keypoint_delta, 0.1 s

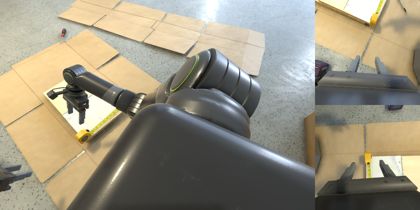R -360 648 370, -27 90 -33, -77 0 64, 72. L -500 657 141, 17 91 38, 92 0 -40, 46. Camera 901, 0 83 55, 100 0 0

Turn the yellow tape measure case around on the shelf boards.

R500520500 L500520501
